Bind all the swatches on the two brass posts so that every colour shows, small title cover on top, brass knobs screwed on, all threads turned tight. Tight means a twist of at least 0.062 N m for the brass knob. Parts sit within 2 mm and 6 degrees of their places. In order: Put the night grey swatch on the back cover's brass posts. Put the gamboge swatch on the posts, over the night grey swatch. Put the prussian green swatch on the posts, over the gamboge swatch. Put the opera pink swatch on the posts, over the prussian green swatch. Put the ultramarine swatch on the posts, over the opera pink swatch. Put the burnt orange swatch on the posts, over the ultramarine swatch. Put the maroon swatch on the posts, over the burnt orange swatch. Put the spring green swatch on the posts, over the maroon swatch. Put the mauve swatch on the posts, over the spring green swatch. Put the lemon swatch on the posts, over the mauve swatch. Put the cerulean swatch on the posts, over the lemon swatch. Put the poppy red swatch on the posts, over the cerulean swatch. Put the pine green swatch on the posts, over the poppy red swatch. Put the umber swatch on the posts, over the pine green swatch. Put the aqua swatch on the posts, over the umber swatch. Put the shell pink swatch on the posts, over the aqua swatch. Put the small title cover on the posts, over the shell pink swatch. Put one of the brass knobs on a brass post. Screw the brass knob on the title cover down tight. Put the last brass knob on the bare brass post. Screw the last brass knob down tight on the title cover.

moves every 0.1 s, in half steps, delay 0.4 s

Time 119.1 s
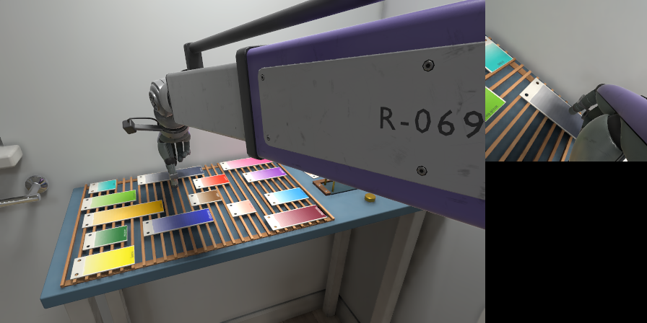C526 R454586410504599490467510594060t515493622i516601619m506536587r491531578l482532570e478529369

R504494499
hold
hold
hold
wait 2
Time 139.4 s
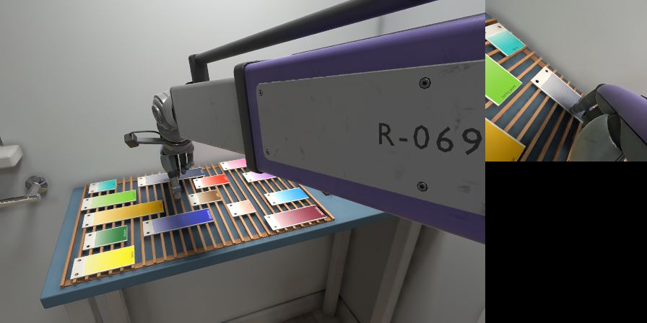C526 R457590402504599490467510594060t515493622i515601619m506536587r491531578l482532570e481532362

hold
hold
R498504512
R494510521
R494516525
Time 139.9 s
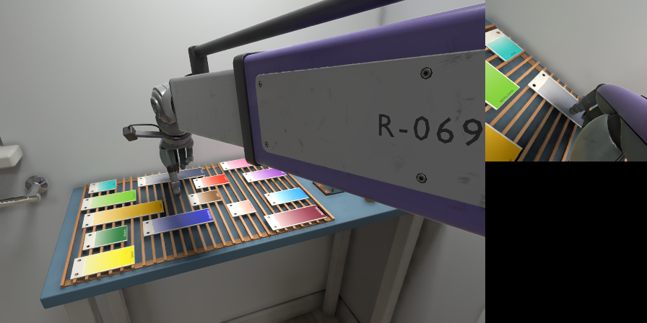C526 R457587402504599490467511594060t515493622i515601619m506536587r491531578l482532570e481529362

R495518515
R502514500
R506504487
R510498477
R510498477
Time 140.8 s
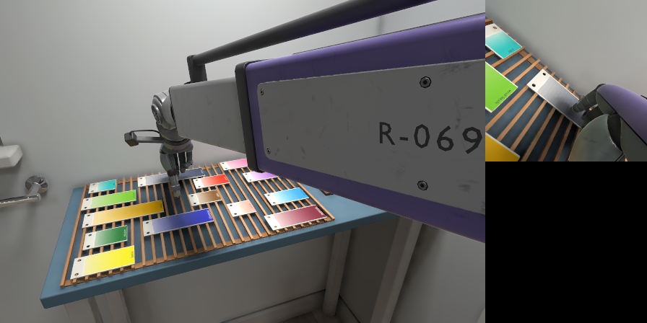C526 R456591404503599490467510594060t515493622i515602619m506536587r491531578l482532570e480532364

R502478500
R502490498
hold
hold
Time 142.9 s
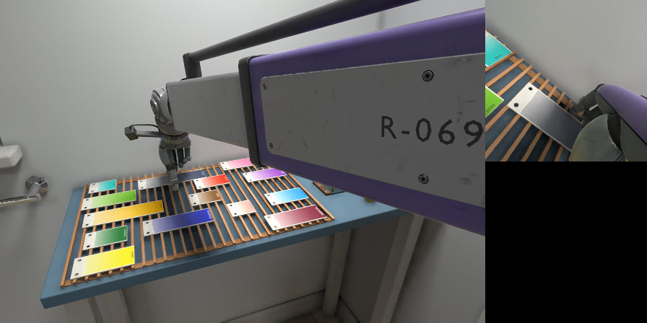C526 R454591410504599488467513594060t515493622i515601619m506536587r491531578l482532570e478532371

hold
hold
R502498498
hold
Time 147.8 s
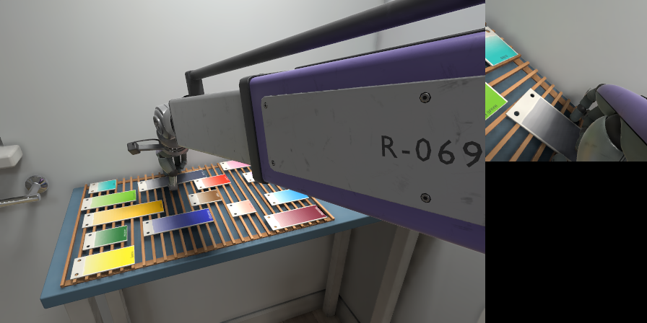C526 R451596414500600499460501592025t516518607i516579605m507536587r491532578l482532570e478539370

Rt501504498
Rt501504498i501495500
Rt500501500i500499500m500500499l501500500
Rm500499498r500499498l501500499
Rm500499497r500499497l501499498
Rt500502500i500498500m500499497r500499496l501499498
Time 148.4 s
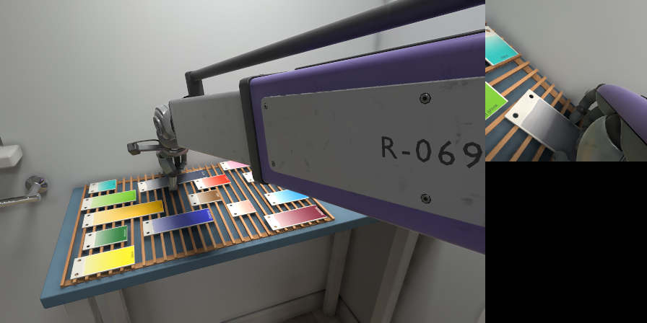C526 R451596414500600500460500592020t517520605i517576605m507536587r491532578l482532570e478539370

Rm500499498l501500498
hold
hold
R502498500
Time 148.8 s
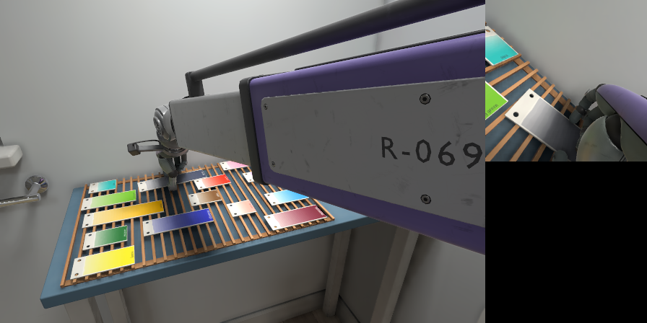C526 R451596414500600500460500592020t517521605i517575605m507536584r492531576l482532569e478539369

R502494498
R504478499
R508460499
R528436501
R553424499
R584426498
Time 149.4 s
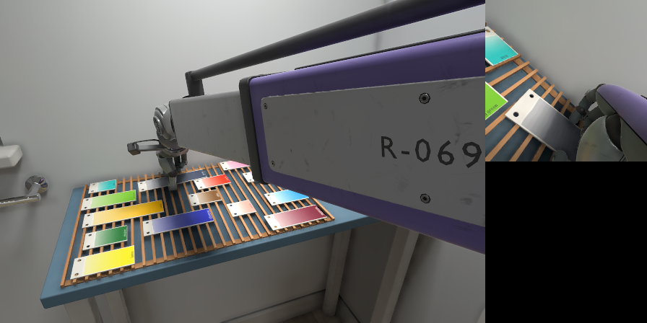C526 R451595414500600500460500592019t517521606i517575605m507535583r492531575l482532567e478538369

R606444499500502500500
R620464500
R626480499500502500500
R628488499500502500500
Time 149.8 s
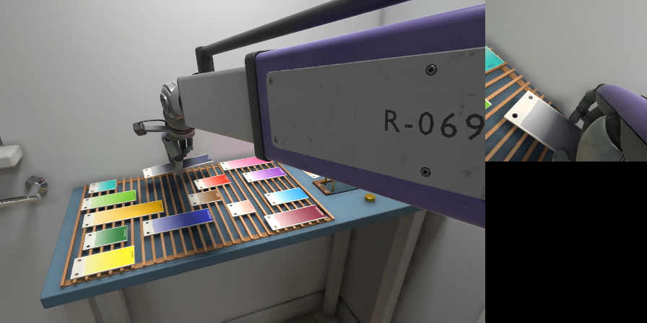C526 R460582414500600500460500592019t517521606i517575605m507535583r492531575l482532567e486527369

R628494499500502500500
R628498499
R628500499500502500500
R628500501
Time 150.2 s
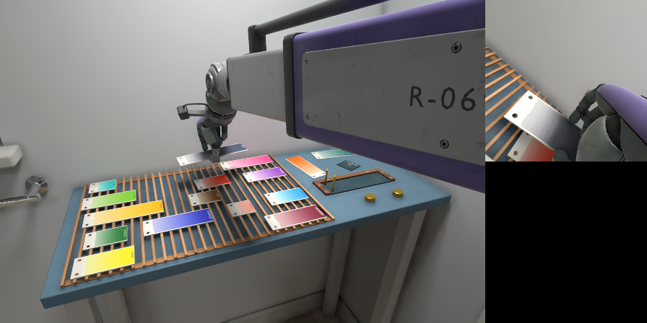C526 R480577414500600500461500592019t517521606i517575605m507535583r492531575l482532567e502523367

R630498499500504498500
R628498499
R626498499
R628500499500502500500
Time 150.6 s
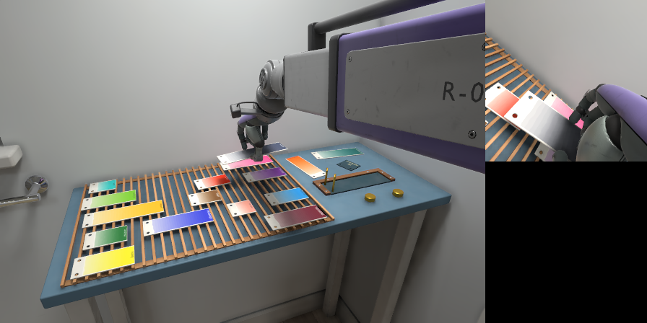C526 R508577414499600500463500593019t517521606i517575605m507535583r492531575l482532567e528522366

R628500499
R628498499500502498500
R626498501498502498500
R622500500
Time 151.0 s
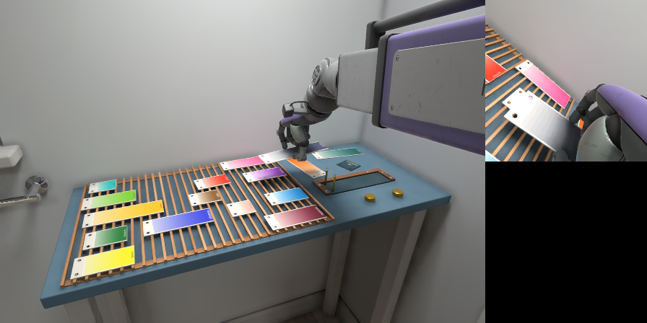C526 R532577414499600500464499593019t517521606i517575605m507535583r492531575l482532567e548522365

R611506500500502500500
R583512500
R551516498500502498500
R525512498
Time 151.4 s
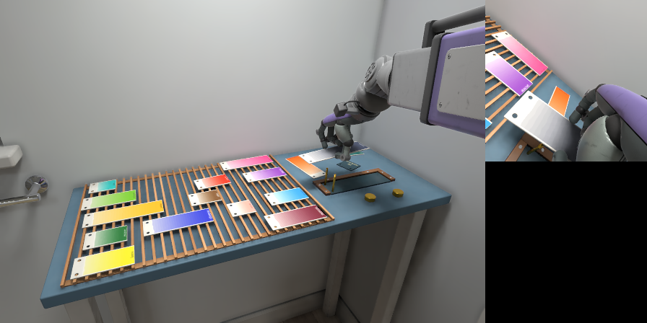C526 R554577414500600500465500594019t517521606i517575605m507535583r492531575l482532567e563522365

hold
hold
hold
hold
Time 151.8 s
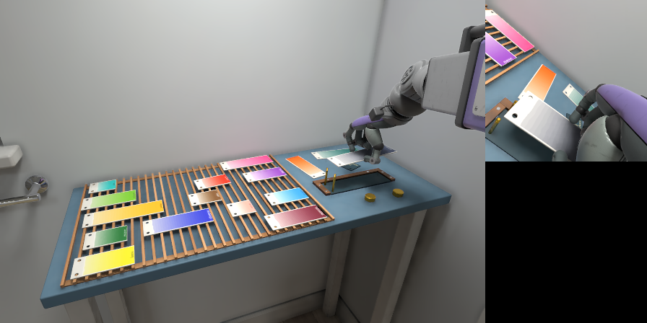C526 R569580414500600500466500594019t517521606i517575605m507535583r492531575l482532567e578524365

hold
R498500500
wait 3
R495504495500502502500
R487508492499502504500
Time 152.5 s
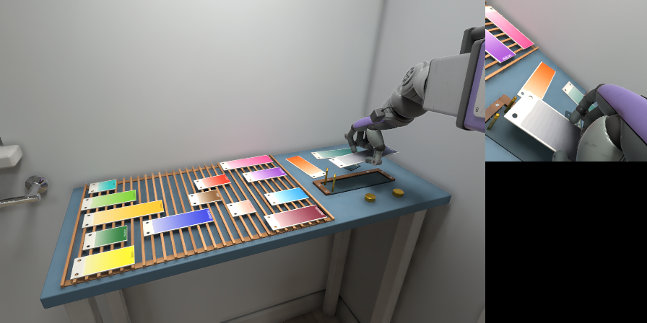C526 R569580414500600500466500594019t517521606i517575605m507535583r492531575l482532567e578525365

R484512489499502504500
R484512489
R489512492500500502500
R497510495
R500508498
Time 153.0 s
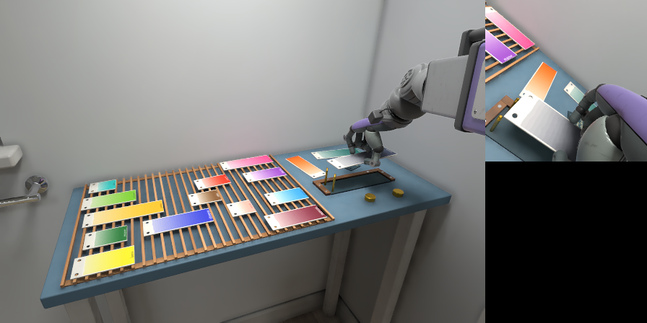C526 R568581414499600500467500594019t517521606i517575605m507535583r492531575l482532567e577525365

R500506498
R500508500
R500510500
hold
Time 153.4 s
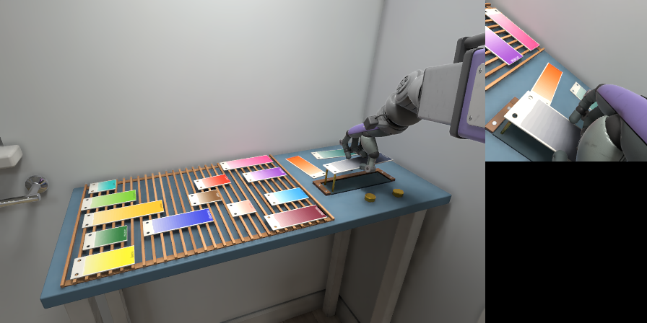C526 R566584412498600499467500594019t517521606i517575605m507535583r492531575l482532567e576528363

R500502498
hold
hold
hold
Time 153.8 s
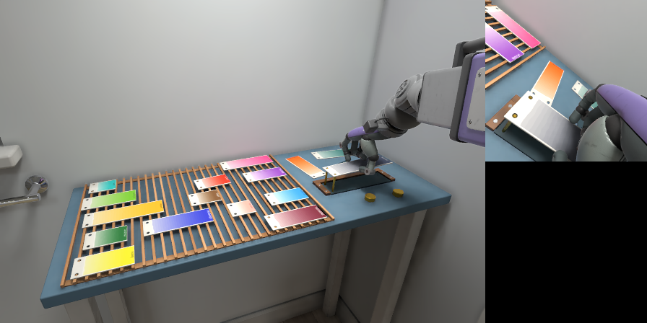C526 R566586412498600499467500594019t517521606i517575605m507535583r492531575l482532567e576530364

R500500500
R500504500
R500508498
R500508498
R500508498
R500510500t499501499m500500499r500500499
R500510500
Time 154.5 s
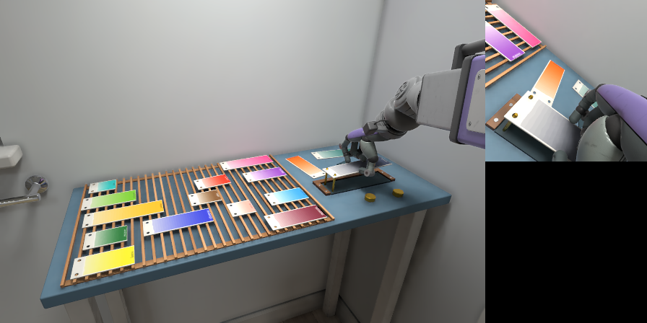C526 R566586412498600499467500594019t517521606i517575605m507535583r492531575l482532567e576530364

R502510500
R500508498
R500510498
R500510498
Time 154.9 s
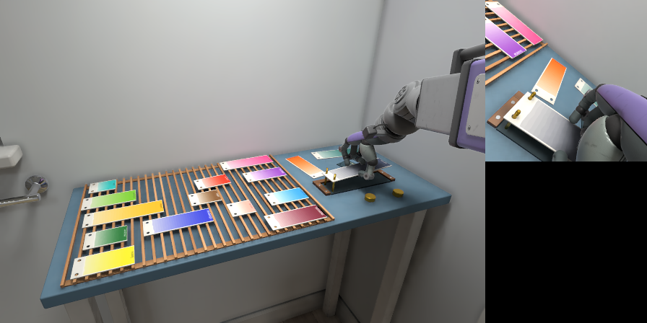C526 R566589412498600499467500594019t517521605i517575605m507535582r492531574l482532567e576532364

R500510498
R500510498
R500510500
R500510500
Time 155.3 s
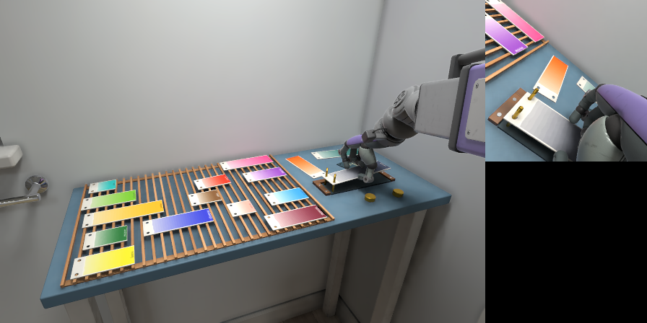C526 R566591412498600499467500594019t516521605i517575605m507535582r492531574l482532567e576534364

R500508500
R500508498
R500508498
R500510498
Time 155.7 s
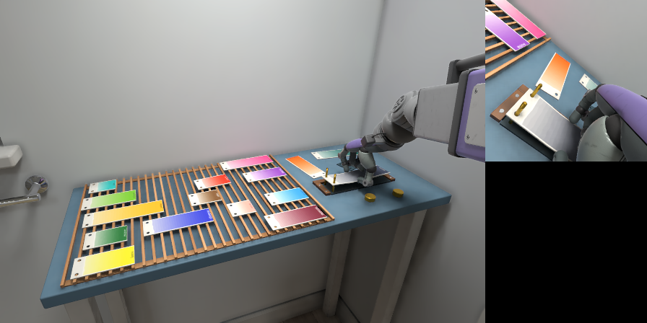C526 R566593412498600499467500594019t516521605i517575605m507535582r492531574l482532567e576535364

R500510500
hold
hold
hold
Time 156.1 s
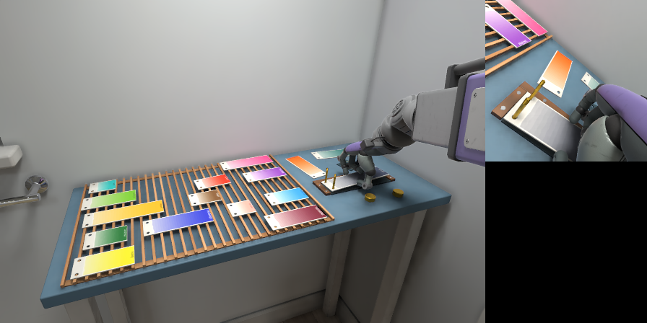C526 R566595412498600500467500594019t516521605i517575605m507535582r492531574l482532567e576538364

Ri500499500
Rt500499500i500499500r500500501
Ri500501500r500500501
Rr500500499
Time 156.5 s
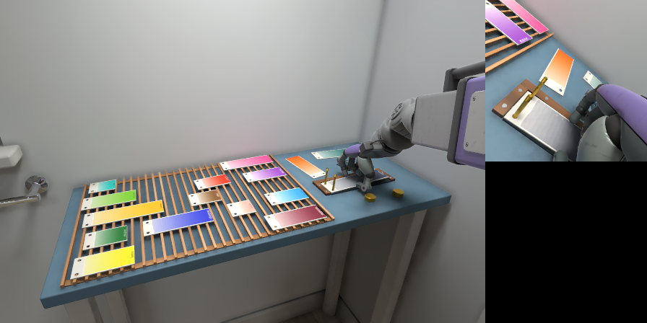C526 R566596412498600500467500594019t516521605i517575605m507535582r492531574l482532567e576538364

Rt500499501i500502500r500500499
Rt500498501i500502500
Rt499497501i499503500
hold
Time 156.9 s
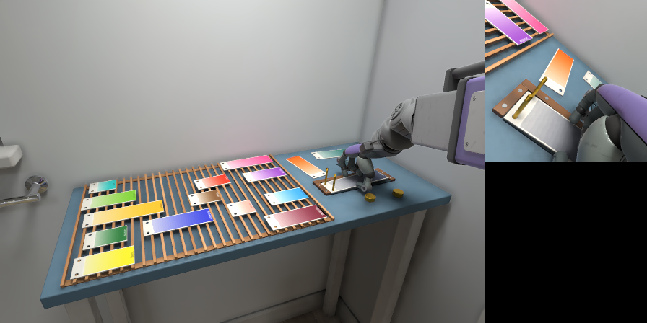C526 R566596412498600500467500594019t516520605i517576605m507535582r492531575l483532567e576538364

hold
hold
hold
hold
R500482498
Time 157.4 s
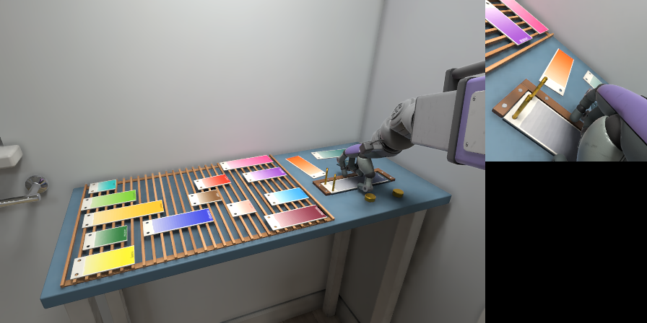C526 R566596412498600500467500594024t515517606i516579605m507535582r492531575l483532567e576538364

R494464497
R473444491m500501502r500500501l500500502
R445436487t501500500m500501503r500500502
R416450478m500501504l500501502
R397470475r499500501l500501502
R385488471l500501502
R381494470500500500500r500500501
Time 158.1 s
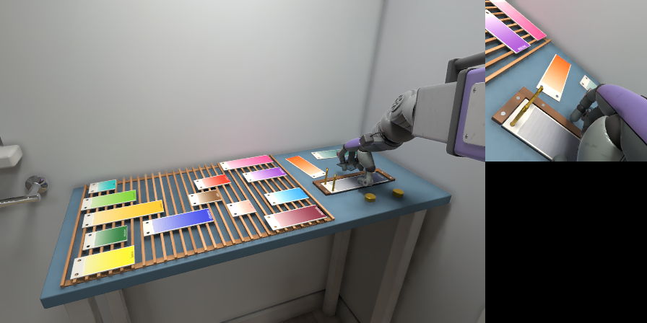C526 R562589411498600499467500594025t515517606i516579605m507535583r492531576l482532567e571531362

R381498470m500500501
R383500470l500500501
R381500470
R383498470500500500500
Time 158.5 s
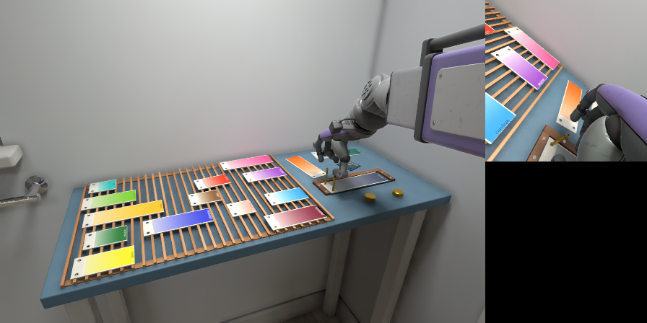C526 R542583407498600500467500594025t516517606i516579605m507536586r491531578l482532569e553527357

R383498470
R381498470
R383500470
R381498470
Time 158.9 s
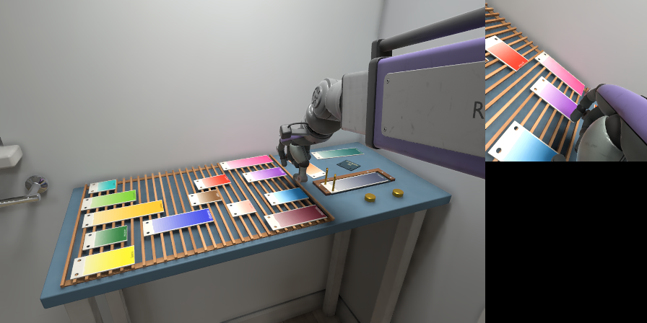C526 R519583401499600500467500595025t516517606i516579605m507536587r492531578l482532570e534527352

R383498470
R383498470500498500500
R385498471
R383498472
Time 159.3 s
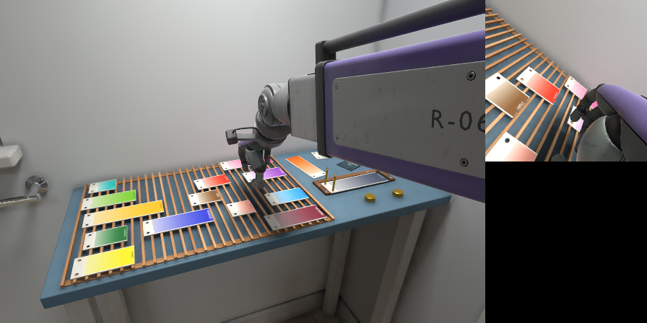C526 R499583396499600500468500595025t516517606i516579605m507536587r492531578l482532570e520527348

R383498472
R383498470
R385498471
R385502471500500500500
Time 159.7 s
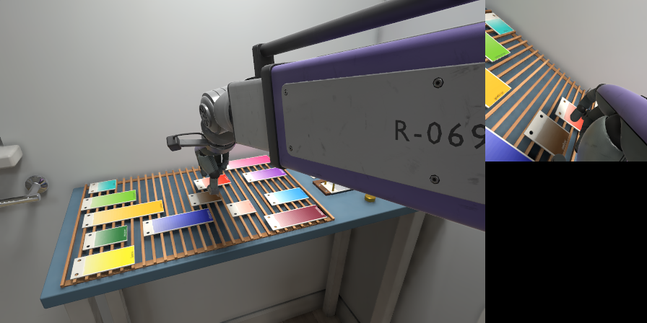C526 R473583390500600500467500594025t516517606i516579605m507536587r492531578l482532570e496527344

R395514474
R409528477
R444538485
R473536491
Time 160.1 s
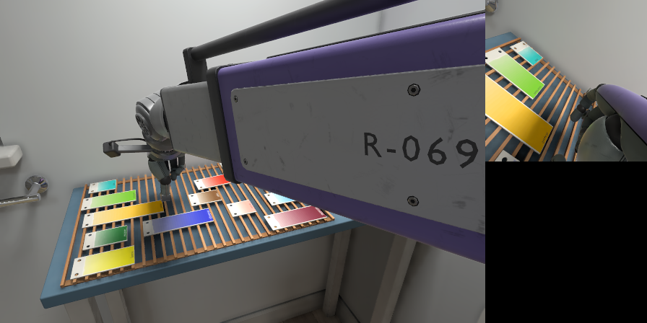C526 R450584384500600500467500594025t516517606i516579605m507536587r492531578l482532570e476528340

R494524497
hold
hold
hold
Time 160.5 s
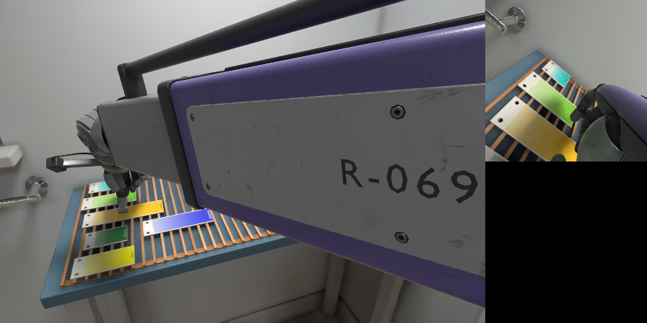C526 R434589380501600500467501594025t516517606i516579605m507536587r492531578l482532570e464533338

hold
hold
hold
R504496501
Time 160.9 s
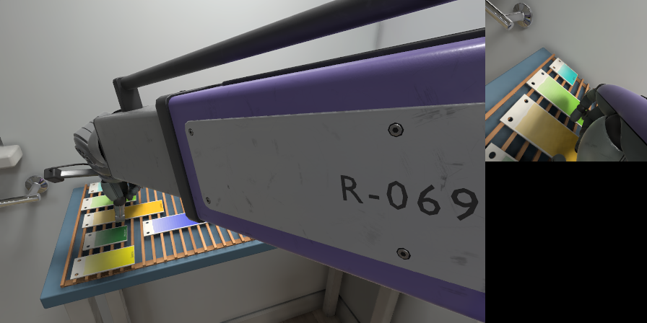C526 R433592380500600500467500594025t516517606i516579605m507536587r492531578l482532570e463535338

hold
hold
R502498498
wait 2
R502506500
R504516501
R504522501
R504520501
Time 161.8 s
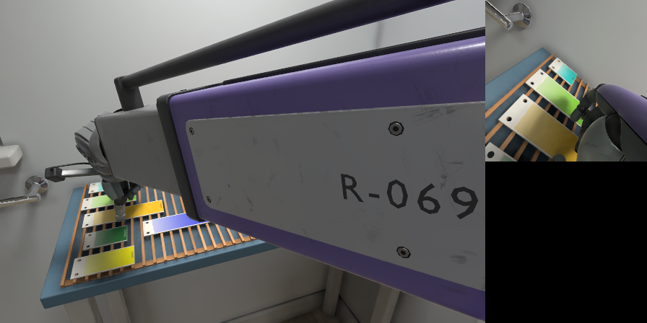C526 R434592380500600500467500594025t516517606i516579605m507536587r492531578l482532570e464535338

R502512500
hold
hold
Rt500503499i500497500
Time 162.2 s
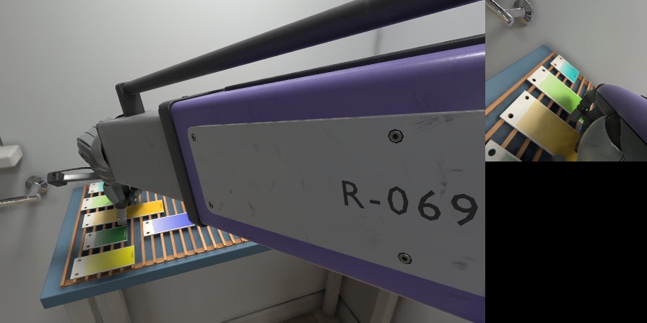C526 R434594380500600500467500594025t516517606i516579605m507536587r492531578l482532570e464537339

Rt501504498i501495500
Rt501504498
Rt501504498i501495500
Rt500501500i500499500
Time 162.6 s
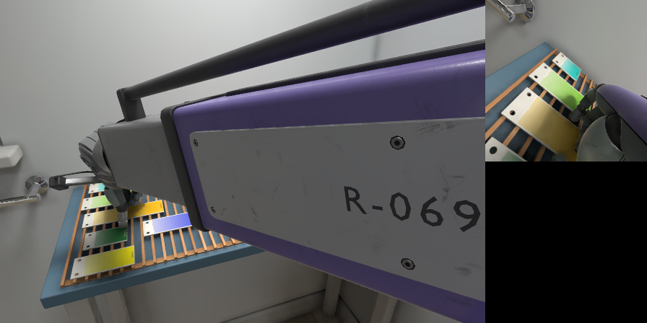C526 R434596380500600499467501594024t516518606i516579605m507536587r492531578l482532570e464538339

Ri500499500m500500498r500500498l501500499
Rm500499497r500499497l501499498
Rt500502499i500498500m500499497r500499497l501499498
R502500498i500499500m500499497r500499497
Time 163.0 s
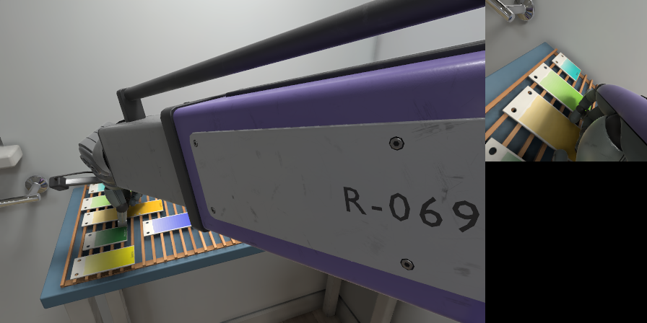C526 R434596381500600500467500594019t517522605i517576605m507536587r492531578l482532570e464538339

Rl500500499
Rr500500498
Ri500498500
Rr500500498l501500500
